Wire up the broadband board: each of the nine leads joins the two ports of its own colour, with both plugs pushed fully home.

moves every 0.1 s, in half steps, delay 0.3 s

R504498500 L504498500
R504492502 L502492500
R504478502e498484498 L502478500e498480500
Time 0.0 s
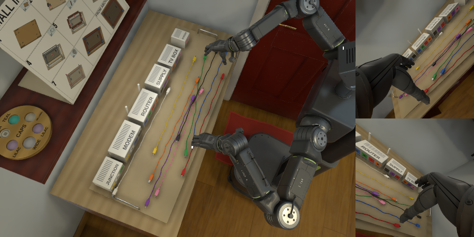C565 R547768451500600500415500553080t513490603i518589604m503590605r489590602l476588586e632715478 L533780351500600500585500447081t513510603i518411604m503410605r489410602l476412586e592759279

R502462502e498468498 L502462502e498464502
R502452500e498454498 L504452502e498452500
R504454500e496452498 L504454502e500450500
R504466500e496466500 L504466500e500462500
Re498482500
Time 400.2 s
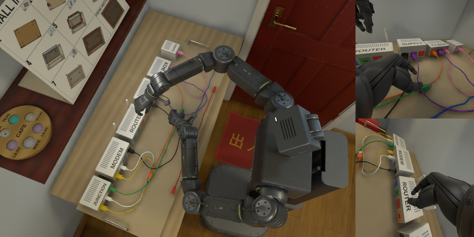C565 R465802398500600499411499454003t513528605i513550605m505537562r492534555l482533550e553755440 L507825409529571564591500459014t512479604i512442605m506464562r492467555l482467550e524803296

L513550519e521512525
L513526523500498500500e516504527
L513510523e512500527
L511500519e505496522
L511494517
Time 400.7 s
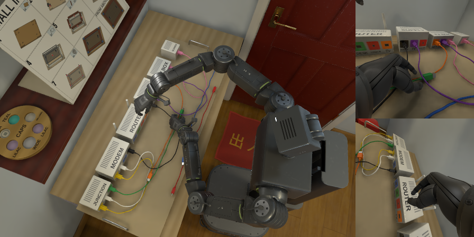C565 R465802398500600499411499454003t513528605i513550605m505537562r492534555l482533550e553755440 L508839410528571565592500461014t512480604i512442605m506464562r492467555l482467550e530808298

L509490516
L507488514t500499500i500501500e493488516
L507490510t501492499i501507499e489484513
L504496506t502480494i503518494m500500498r500500498l500500498e488484509
Lt503470488i505527488m500500497e492490504
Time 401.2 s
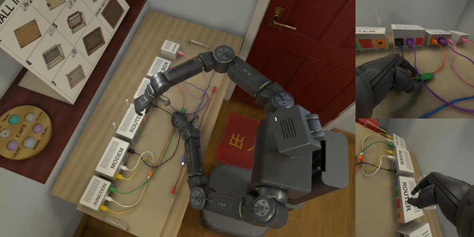C565 R465802398500600499411499454003t513528605i513550605m505537562r492534555l482533550e553755440 L510839415527571565592500462014t512480604i512442605m506464562r492467555l482467550e530807302

Lt502481493i503517493r500500497
Lt500497500i500501501m500500497l501500498
Lt500507503i499493504m500500497r500500498
Lt499510504i498490504r500500498l500500498
Lt499513503i498489503m500499499r500499499
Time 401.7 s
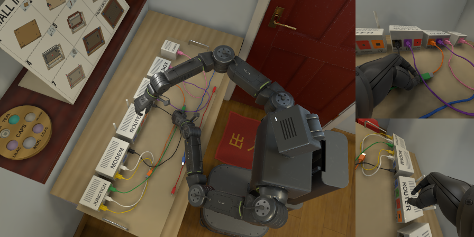C565 R465802398500600499411499454003t513528605i513550605m505537562r492534555l482533550e553755440 L511838416527570565592500462000t513464601i515457601m506464559r492467553l482467548e529805303

Lt500508501i499494501m500500503r500500502l500500502
Lt500506500i499495500
hold
Li500498500m499500502r500500502l500500501
L502498498502500504500l500500501
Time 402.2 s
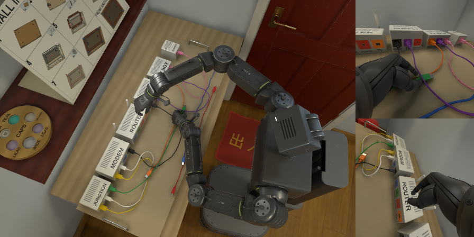C565 R465802398500600499411499454003t513528605i513550605m505537562r492534555l482533550e553755440 L511839416527570565592500462010t513477604i513445605m506464558r492467552l482467547e529805303

L506500496507498518500m500500502l500500502e502504494
L508500496509498521500r499499501
L508498498507498518500
hold
hold
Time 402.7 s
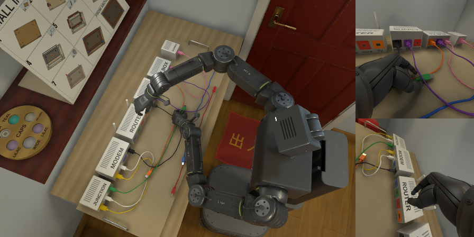C565 R465802398500600499411499454003t513528605i513550605m505537562r492534555l482533550e553755440 L511839416524571567592505462013t513479604i513442605m505464561r492467555l482467549e529806302

hold
R502498498
hold
L502498498502500502500
L504500498502500508500
L506500500507500520500e510508499
L508500504512498529500e512510501
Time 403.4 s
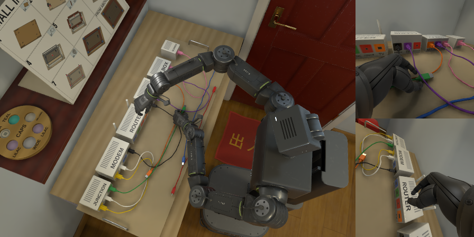C565 R465802398500600499411499454003t513528605i513550605m505537562r492534555l482533550e553755440 L511839416519570569592511463013t513479604i513442605m506464562r491466555l482467550e530807302

L511500509512498529500e510508507
L513500513509498521500e509504514
L511500515e505498518
L509500517502500506500e501492520
Lt499502501e499492516
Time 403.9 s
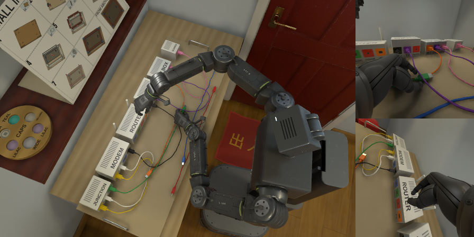C565 R465802398500600499411499454003t513528605i513550605m505537562r492534555l482533550e553755440 L512839417508568573590527465013t513478604i513442605m506464562r491466555l482467550e532809302

L504500506
hold
L502500500t498503501
Lt498504501
hold
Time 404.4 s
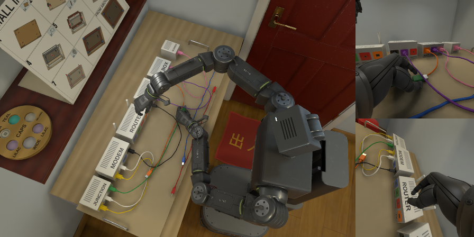C565 R465802398500600499411499454003t513528605i513550605m505537562r492534555l482533550e553755440 L513839420506567574589531465011t514477604i513442605m506464562r491466555l482467550e532808305

Lt499496500i500505500
L500502498t499495500
L498504498t499495500i500505500
L498502498t499496500i501505500
Lt499498499i500502499
Lt499493498i501508498m500500499r500500499l500500499
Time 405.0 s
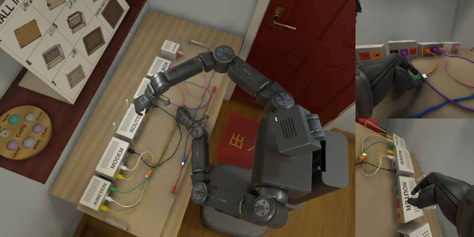C565 R465802398500600499411499454003t513528605i513550605m505537562r492534555l482533550e553755440 L513839420506567574589531465006t514473605i513446605m506464562r491466555l482467550e532808305

L498500492t499488496i501512496m500500497r500500497l500500498
L493496476t499486496i502514496
L486492461502498500500i502513496m500500497l501500498
L483484447502496500500m500500497r500500498l501500498
L483482445500490496500t500491497i502509497r500500498e479498453
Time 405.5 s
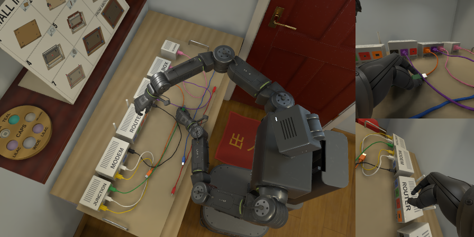C565 R465802398500600499411499454003t513528605i513550605m505537562r492534555l482533550e553755440 L513839419506567574589531465003t514472605i513448605m506464560r491466553l482467548e532808304

L487480457499482490500t500494498i501506498m500500497r500500498l500500498
L490480469499472484500t500493498i501507498r500500498l500500498
L493476478499466480500t500491497i501509497m500499498
L491470479499462478500t500493498i501506498r500499499l500499499
L487460477499462476500t500492498i501507498
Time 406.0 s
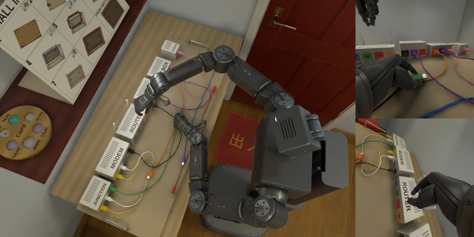C565 R465802398500600499411499454003t513528605i513550605m505537562r492534555l482533550e553755440 L509836410502567574593526474004t513472605i513448605m506464556r492466551l482466546e530809296

L481450475497462476500t500491498i501509498r500499499e501494516
L474438471497462476500t501490497i502510497r500499499l500500499e493486518
L470432470497462478500t501489497i502512497m500500499e489484521
L470432472499466480500t501488496i502513496r500499498l500499499e489482521
L475442475499474486500t501487496m500500499l500499499
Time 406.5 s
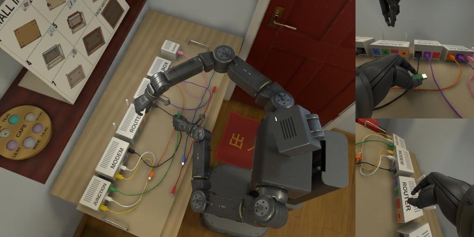C565 R465802398500600499411499454003t513528605i513550605m505537562r492534555l482533550e553755440 L505828406493569572600510500004t513472605i513448606m506463555r492465549l482466544e531809298

L485462485500484492500
Lt501489496i502511496
Lt501493498i501507498
Lt501494498i501506498m500500501r500500501l501501501
hold
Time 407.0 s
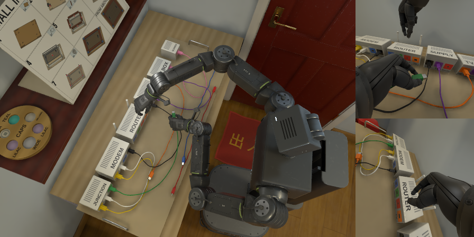C565 R465802398500600499411499454003t513528605i513550605m505537562r492534555l482533550e553755440 L500818401488570570599500517004t513472605i513448606m506463553r492464547l481465543e530807301

Lt500492498i501507498m500500502r500500502
Li501508498l500500501
Lt500491498
Lm500500499r500500499
Ll500500499
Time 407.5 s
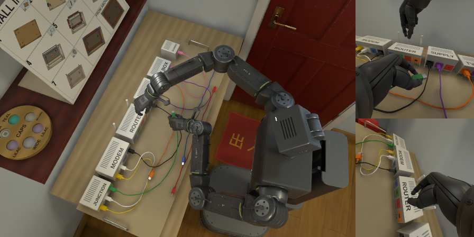C565 R465802398500600499411499454003t513528605i513550605m505537562r492534555l482533550e553755440 L500818402488570570599500517004t513472605i513448605m506463555r492464549l482466544e530807301

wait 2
R502494498 L502494498
R502482498e498486498 L502482498e498484500
R502464496e498468498 L502464498e498466500
R502450496e498454498 L502450496e498452500
R504444496e498450498 L502444496e500446500
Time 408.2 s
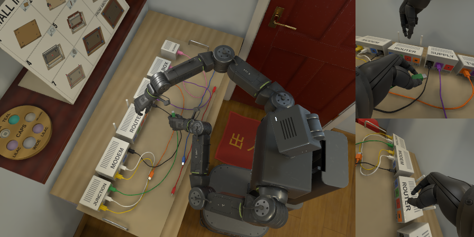C565 R465801398500600499411499454003t513528605i513550605m505537562r492534555l482533550e553754440 L500817402488570570599500517004t513472605i513447606m506463554r492465548l482466544e529806301

R502450498e498450496 L502450496e500448500
R502464498 L500466498e500462500
hold
hold
L502496498
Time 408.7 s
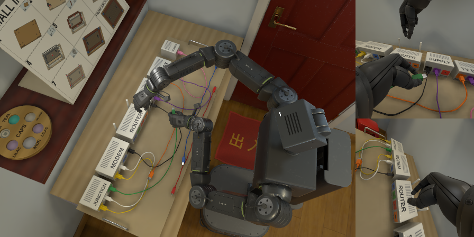C565 R465791398500600499411499454003t513528605i513550605m505537562r492534555l482533550e553745440 L500807401488570570599500517004t513472605i513447606m506463554r492465548l482466544e529796301

hold
hold
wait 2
L500498496
B500499500
L500498494 B499498500
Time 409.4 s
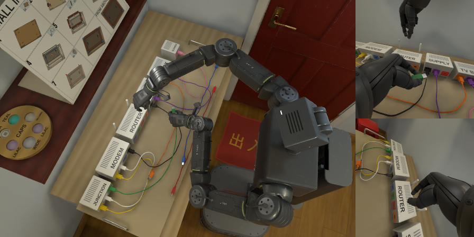C565 R465791398500600499411499454003t513528605i513550605m505537562r492534555l482533550e553744440 L500806401488570570599500517004t513472605i513447606m506463554r492465548l482466544e529796301

L500498492 B499497501
L499498490 B499496501
L497498488 B499495501
L495498486 B499495500
L495498486 B498494501
L495498484500502500500 B498493501
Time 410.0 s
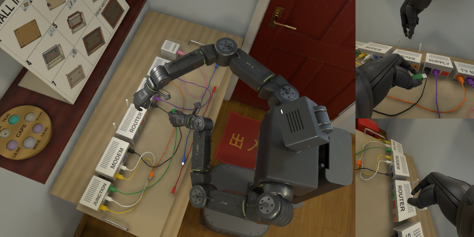C565 R465791399500600499411499454003t513528605i513550605m505537562r492534555l482533550e554744441 L500806402488570570599500517004t513472605i513447606m506463554r492465548l482466544e530796302

L495498482 B498493501
L493498480 B498492501
L491500479 B498491501
L491498479 B498490502
L491498479 B497490502
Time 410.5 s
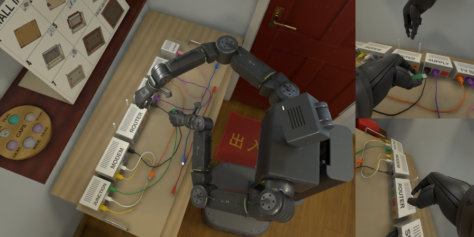C565 R467791402500600499411499454003t513528605i513550605m505537562r492534555l482533550e555744444 L500806402488571570599500517004t513472605i513447606m506463554r492465548l482466544e531796302

L490498475 B497490502
L490498473 B497489501
L488498471500502500500 B497488502
L486500471e490494471 B497487502
L486498471e490494471 B497487502
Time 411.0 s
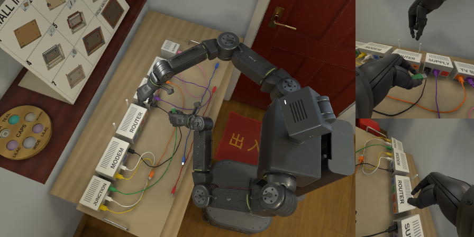C565 R469791406500600499412499453003t513528605i513550605m505537562r492534555l482533550e557744449 L500806402488571570599500517004t513472605i513447606m506463554r492465548l482466544e534797302

L486498471e490494471 B496487502
L488498469 B496486502
L486498467 B496485502
L486498467500502500500 B496485502
L484498467 B496485502
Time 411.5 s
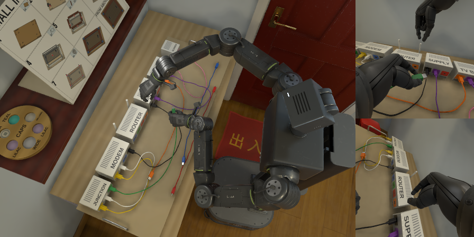C565 R472791411500600499412499453003t513528605i513550605m505537562r492534555l482533550e560744455 L500806402488571570599500517004t513472605i513447606m506463554r492465548l482466544e536796302

L484498465 B496485503
L484498463 B496484503
L486498463500502500500 B496484502
L486500463 B496484502
L484500463e494490462 B496484503
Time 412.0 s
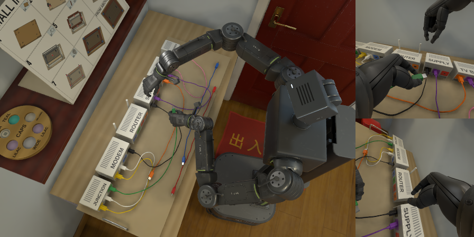C565 R475791418500600499412499452003t513528605i513550605m505537562r492534555l482533550e563744463 L500806402488571570599500517004t513472605i513447606m506463554r492465548l482466544e540796302

L484500463 B496483503
L482498463 B495483502
L484498463500502500500 B495484502
L486498463 B496484503
L484498461 B496483503
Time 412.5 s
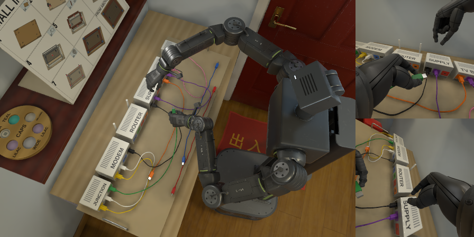C565 R479791425500600499413499451003t513528605i513550605m505537562r492534555l482533550e566744471 L500806401488571570598500517004t513472605i513447606m506463554r492465548l482466544e544794303

L482500461 B495483503
R502500500 L484498463 B495484502
L486498463500502500500 B496484502
L484498463e498484466 B496484502
L482500463e498484466 B496484503
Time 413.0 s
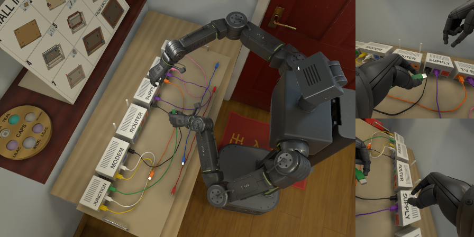C565 R482791432500600499413499450003t513528605i513550605m505537562r492534555l482533550e569744478 L500806401488571570598500517004t513472605i513447606m506463554r492465548l482466544e549793303

L484498465e500484468 B496484503
L486498465 B496484502
L486498467 B496485502
L486498467500502502500 B496485502
L486498467 B496485502
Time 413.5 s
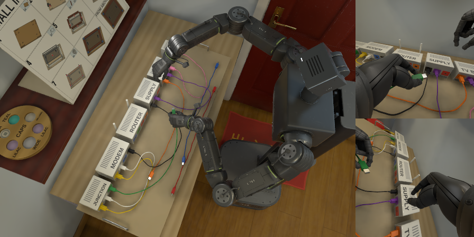C565 R485791438500600499414499449003t513528605i513550605m505537562r492534555l482533550e572744486 L500806401488571570598500517004t513472605i513447606m506463554r492465548l482466544e554790304

L486498467 B496486502
L486498469 B497487503
L488500469 B497487502
L486500471 B497487502
L488498473500502500500 B497488502
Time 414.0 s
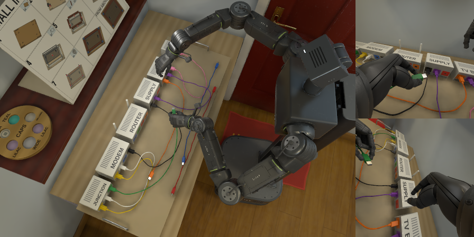C565 R489791445500600499414499449003t513528605i513550605m505537562r492534555l482533550e575744493 L500806401488571570599500517004t513472605i513447606m506463554r492465548l482466544e559788305

L490498475 B497489502
L490498475 B497489501
L491498477 B497490501
L491498477 B497490502
L491498479 B498491502
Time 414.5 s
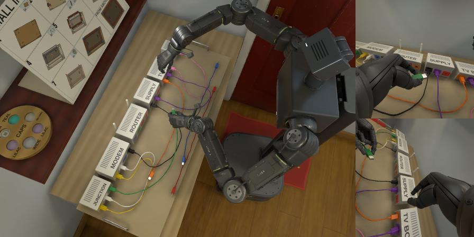C565 R491791450500600499415499448003t513528605i513550605m505537562r492534555l482533550e577744499 L500806400488571570599500517004t513472605i513447606m506463554r492465548l482466544e563786306

L493500480 B498492501
L493500482 B498493501
L495500482e497488488 B498493501
L495498486500502500500 B498494501
L495498488 B499495501
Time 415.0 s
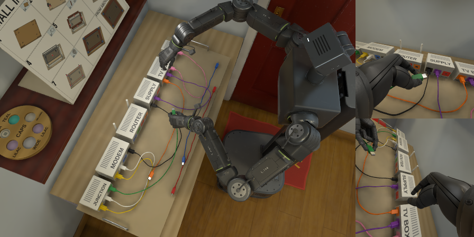C565 R493791454500600499415499448003t513528605i513550605m505537562r492534555l482533550e578744503 L500806400488571570598500517004t513472605i513447606m506463554r492465548l482466544e566784307

L497498488 B499495501
L497498490 B499496500
L500498492 B499497500
hold
L500498496 B500499501
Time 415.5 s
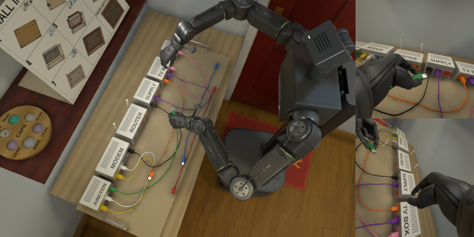C565 R494791456500600499415499447003t513528605i513550605m505537562r492534555l482533550e579744505 L500806399488571570599500517004t513472605i513447606m506463554r492465548l482466544e568782308

hold
hold
hold
hold
R491502488498500504500 L487506489500488500500t502490497i502511497
